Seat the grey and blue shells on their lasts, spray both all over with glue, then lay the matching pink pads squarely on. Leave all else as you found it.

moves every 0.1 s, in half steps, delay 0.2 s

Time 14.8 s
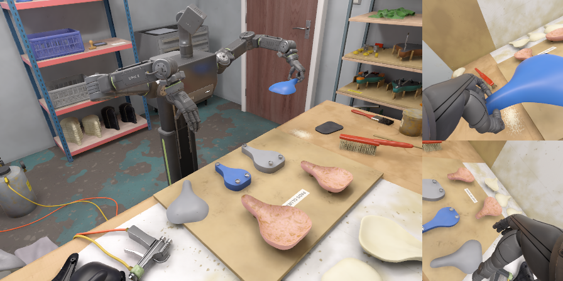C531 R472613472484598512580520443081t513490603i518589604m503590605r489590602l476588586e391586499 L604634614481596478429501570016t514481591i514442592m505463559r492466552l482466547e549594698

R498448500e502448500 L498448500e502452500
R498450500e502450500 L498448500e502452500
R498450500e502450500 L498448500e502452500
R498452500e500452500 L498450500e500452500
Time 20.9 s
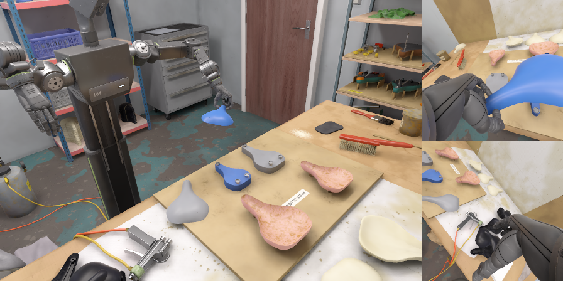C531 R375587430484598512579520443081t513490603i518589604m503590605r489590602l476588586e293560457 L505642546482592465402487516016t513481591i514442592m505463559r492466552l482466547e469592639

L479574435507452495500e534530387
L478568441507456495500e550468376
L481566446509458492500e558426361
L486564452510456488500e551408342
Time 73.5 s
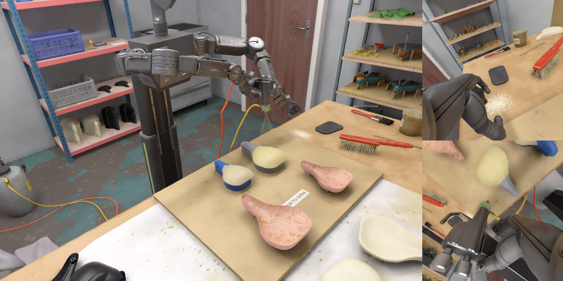C531 R545617559575512565487599497060t512505605i519579606m505576606r491536547l482535543e454564496 L601673586527592472425502434031t512491591i513431592m505464562r492466556l482467550e551593643

R453498508
R455498499
R458496493
R461496484e479478493
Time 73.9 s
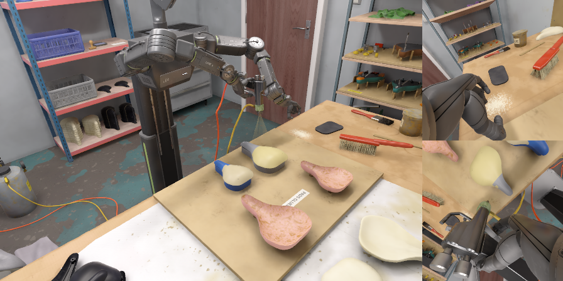C531 R538617561575513565487599496060t512504605i519579606m505576606r491536547l482535543e452551500 L601673586527592472425502434031t512491591i513431592m505464562r492466556l482467550e551593643

R462496480
R464498476
R464498476
R465498473e473494482
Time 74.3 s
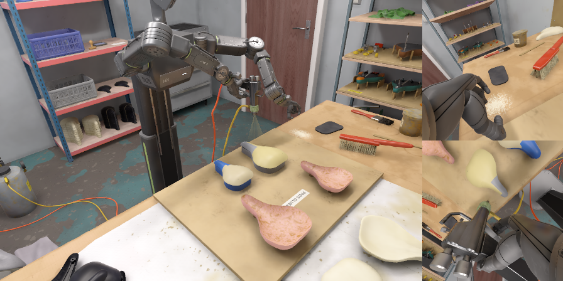C531 R532617559575513565486599496060t512505605i519579606m505576606r491536547l482535543e449547499 L601673586527592472425502434031t512491591i513431592m505464562r492466556l482467550e551593643

R463496474e471494483
R465496473e468498479
R463498472e465504475
R463498470e463508472
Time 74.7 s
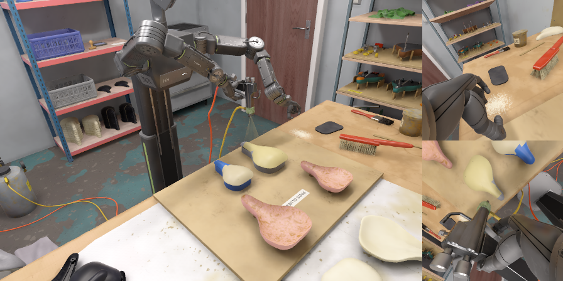C531 R527617554575513565486599496060t512504605i519579606m505576606r491536547l482535543e444545497 L601673586527592472425502434031t512491591i513431592m505464562r492466556l482467550e551593643

R460496468e458510468
R460496464e452512465
R457498461e447518464
R454498455e441524461
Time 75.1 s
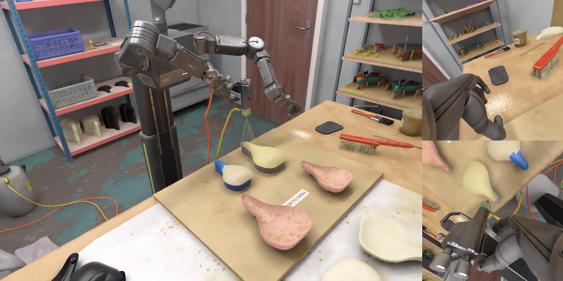C531 R522617550575513565486599496060t512505605i519579606m505576606r491536547l482535543e438545493 L601673586527592472425502434031t512491591i513431592m505464562r492466556l482467550e551593643

R451498451e435528460
R449498450e428530459
R447498448e425534462
R449498448e423538464
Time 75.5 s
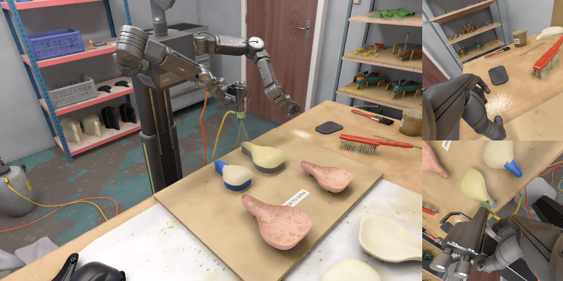C531 R515617543575513565486599496060t512505605i519579606m505576606r491536547l482535543e429547487 L601673586527592472425502434031t512491591i513431592m505464562r492466556l482467550e551593643

R449498448e422542468
R449498450e420538473
R449498452e423538478
R452498455e433534485
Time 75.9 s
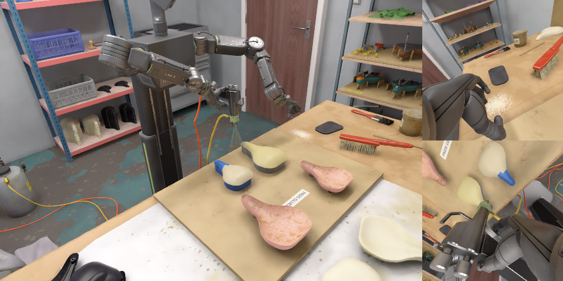C531 R507617534575513565486599496060t512505605i519579606m505576606r491536547l482535543e417552481 L601673586527592472425502434031t512491591i513431592m505464562r492466556l482467550e551593643

R455498459e435530488
R459498462e444526493
R462498466e446526495
R464496469
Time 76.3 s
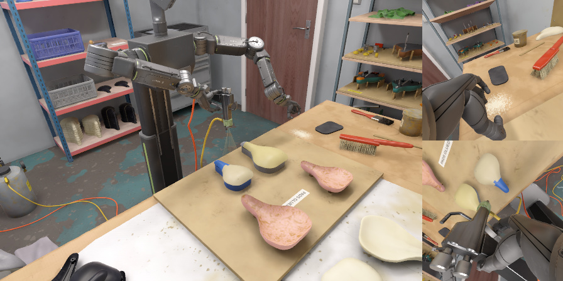C531 R500617526575513565486599496060t512505605i519579606m505576606r491536547l482535543e404558478 L601673586527592472425502434031t512491591i513431592m505464562r492466556l482467550e551593643

R465496473
R465496475
R465498475e453530500
R465498475e456530501
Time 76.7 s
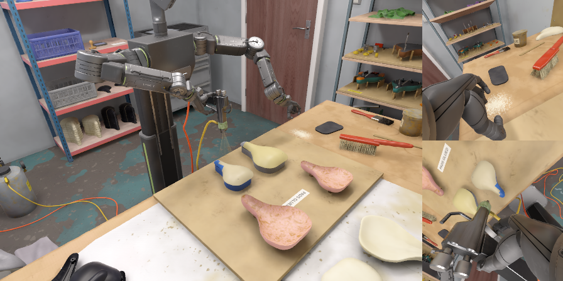C531 R494617521575513565486599496060t512505605i519579606m505576606r491536547l482535543e396561478 L601673586527592472425502434031t512491591i513431592m505464562r492466556l482467550e551593643

R467498475e460526503
R472498478e466518504
R477498482
R482498487
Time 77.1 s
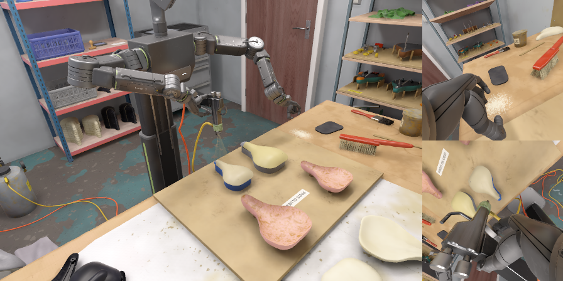C531 R489617516575513565486599496060t512505605i519579606m505576606r491536547l482535543e388566478 L601673586527592472425502434031t512491591i513431592m505464562r492466556l482467550e551593643

R487498492
hold
hold
hold
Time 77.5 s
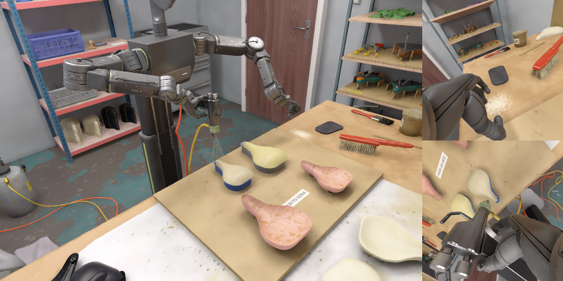C531 R486617514575513565486599496060t512505605i519579606m505576606r491536547l482535543e384568479 L601673586527592472425502434031t512491591i513431592m505464562r492466556l482467550e551593643

hold
hold
hold
hold
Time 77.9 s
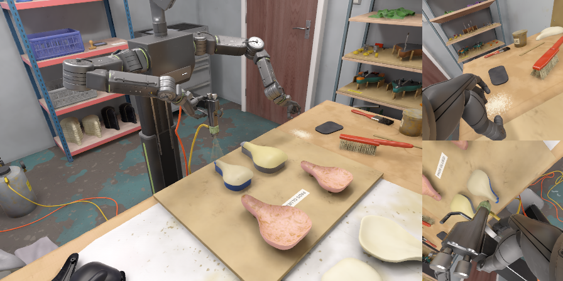C531 R486617513575513565486599496060t512505605i519579606m505576606r491536547l482535543e384568479 L601673586527592472425502434031t512491591i513431592m505464562r492466556l482467550e551593643

hold
hold
R498494502t503530496i499481500m499486498
R498492502t502523498i499484501m499489499
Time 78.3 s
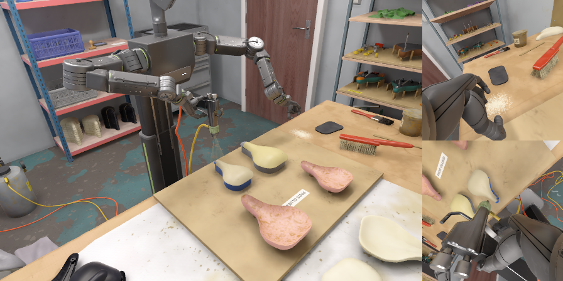C531 R486617513575513565486599496060t512505605i519579606m505576606r491536547l482535543e384568479 L601673586527592472425502434031t512491591i513431592m505464562r492466556l482467550e551593643

R498488502t502518499i499487501m500492499
R498488502t502515500i499489501
Rt501512500i499490501m500493500
Rt501510500i499491501m500494500
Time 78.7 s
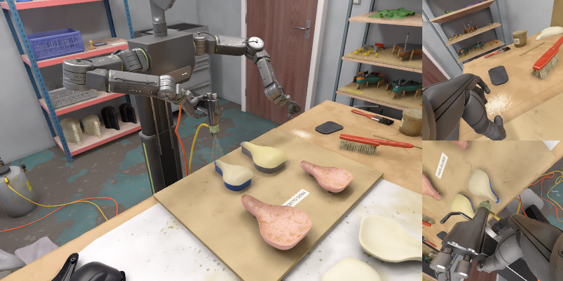C531 R486617514575513565486599496061t512504605i519579606m505577606r491536547l482535543e384567479 L601673586527592472425502434031t512491591i513431592m505464562r492466556l482467550e551593643

Rt501509500
Rt501509500m500494499
Rt501509500i500491501m500494499
R496498503t501509501i500492501
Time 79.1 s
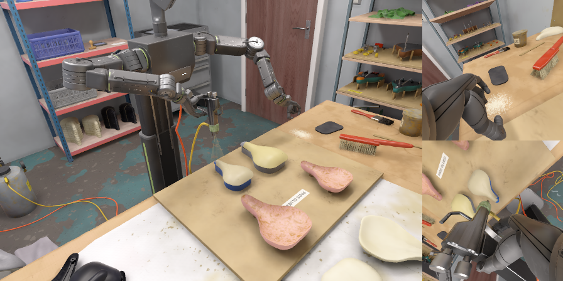C531 R486616514575513565486599496063t512503605i519580606m505578606r491536547l482535543e384567479 L601673586527592472425502434031t512491591i513431592m505464562r492466556l482467550e551593643

hold
Rt502509501m500494500
Ri499493501
hold
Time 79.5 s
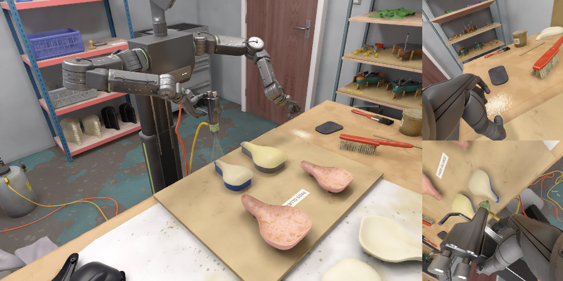C531 R486616514575513565486599496065t512501605i520580606m505579606r491536547l482535543e383567479 L601673586527592472425502434031t512491591i513431592m505464562r492466556l482467550e551593643

hold
hold
hold
hold
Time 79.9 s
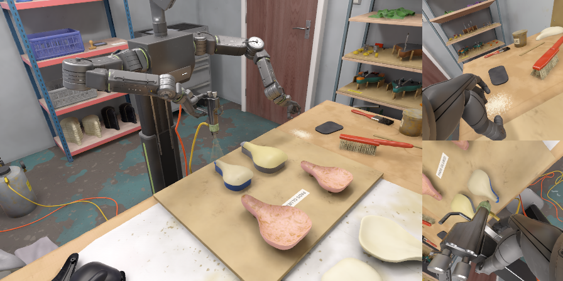C531 R486616514575513565486599496066t513501605i520581606m505579606r491536547l482535543e383567479 L601673586527592472425502434031t512491591i513431592m505464562r492466556l482467550e551593643

R497498505502502502500
R497498509507502505500t501516500i499487501m500489499
R498500512510504509500t501523499i499484501m500485499
R501500518512504510500i498483501
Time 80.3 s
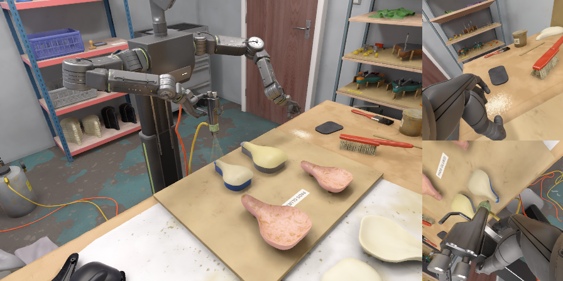C531 R486616514575513565486599497066t513501605i520581606m505579606r491536547l482535543e383567479 L601673586527592472425502434031t512491591i513431592m505464562r492466556l482467550e551593643

R506500523514504510500t502523498i498483500m500486498
R511500527513504508500t503523498i498483500
R517500530511502506500i499483500
R523500531i499484500
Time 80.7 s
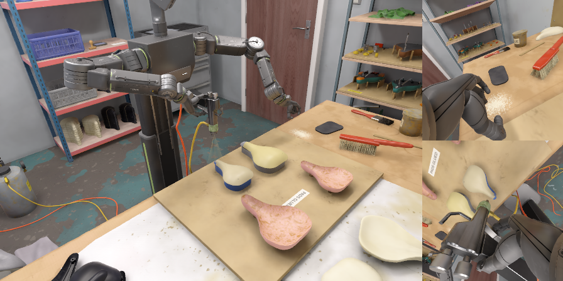C531 R486616516576513564481598503061t512504605i519579606m505576606r491536547l482535543e385567479 L601673586527592472425502434031t512491591i513431592m505464562r492466556l482467550e551593643

R527498530
R529498530
R529496530
R529498530
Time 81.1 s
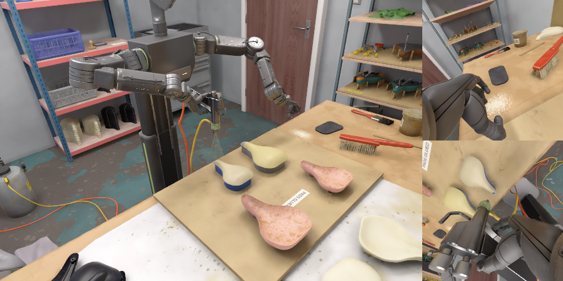C531 R490616520576512564479597508061t513504605i520578606m506576606r491536547l482535543e391566478 L601673586527592472425502434031t512491591i513431592m505464562r492466556l482467550e551593643

R530498534
R533498537
R537496542e566474505
R540496548e572472508
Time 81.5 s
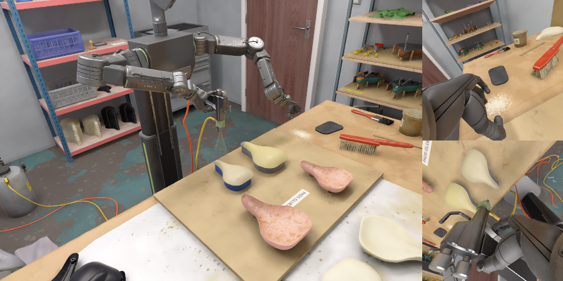C531 R495616525576512564479597508061t513504605i520578606m506576606r491536547l482535543e398564477 L601673586527592472425502434031t512491591i513431592m505464562r492466556l482467550e551593643

R543498552
R546498555
R546498557
R546496559
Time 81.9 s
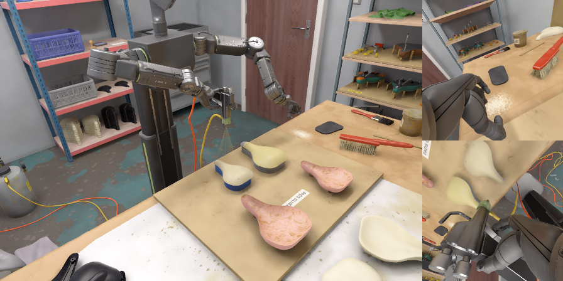C531 R502616532576512564479597508061t513504605i520578606m506576606r491536547l482535543e409559478 L601673586527592472425502434031t512491591i513431592m505464562r492466556l482467550e551593643

R546496559
R546496559
R546498557
R543498554
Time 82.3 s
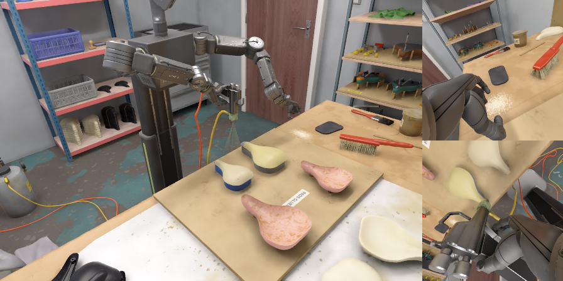C531 R510616541576512564478597508061t513504605i520578606m506576606r491536547l482535543e422555481 L601673586527592472425502434031t512491591i513431592m505464562r492466556l482467550e551593643

R540498548
R537496542
R533496537
R530496534
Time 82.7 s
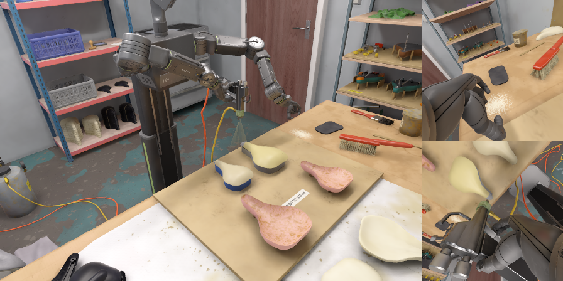C531 R518617550576512564478597508061t513504605i520578606m506576606r491536547l482535543e434552487 L602673586527592472425502434031t512491591i513431592m505464562r492466556l482467550e551593643

R527496530
R527496528e539490530
R527496528e537492530
R527498528
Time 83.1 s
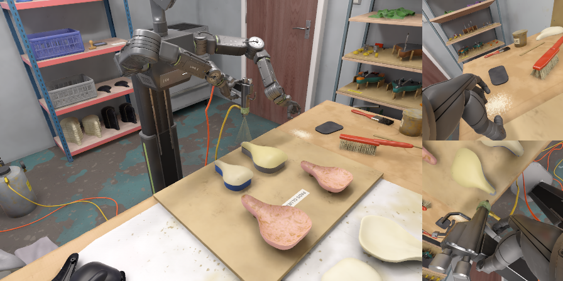C531 R524616556576512564478597508061t513504605i520578606m506576606r491536547l482535543e441551491 L601673586527592472425502434031t512491591i513431592m505464562r492466556l482467550e551593643

R527498528
R527498526
R522496523
R517496519
